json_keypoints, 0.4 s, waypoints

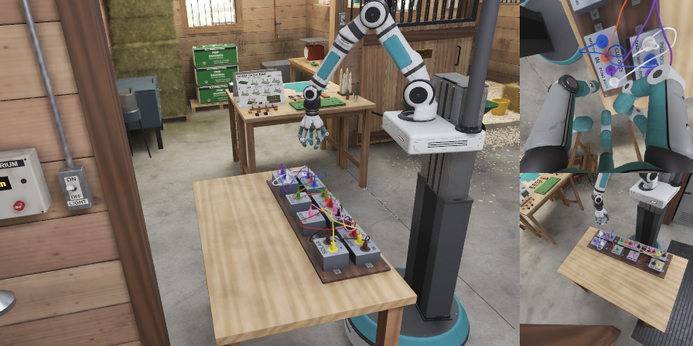R 468 -188 222, 1 0 -100, 50 -86 0, 45, tips 0 -31 147, 26 -8 108, 18 25 146, -18 24 147, -26 -9 108. Base. Camera 715 1541 891, 0 -91 -42, -100 2 -5
{"arm": {"points": [466.8, -188.2, 341.5, 451.2, -160.0, 221.4, 484.1, -216.4, 221.6], "thumb": [0.0, -30.8, 146.8], "index": [25.6, -7.9, 108.5], "middle": [18.2, 25.0, 146.4], "ring": [-18.0, 24.3, 146.5], "little": [-25.8, -8.5, 108.4]}, "base": [0.0, 0.0, 0.000]}

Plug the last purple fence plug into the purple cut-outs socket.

{"arm": {"points": [430.1, -171.2, 406.4, 413.9, -142.5, 286.5, 447.0, -199.2, 286.4], "thumb": [0.0, -31.3, 146.7], "index": [25.6, -8.2, 108.8], "middle": [18.5, 25.2, 146.5], "ring": [-17.7, 25.0, 146.4], "little": [-25.8, -8.4, 108.7]}, "base": [-0.2, 0.0, 0.000]}
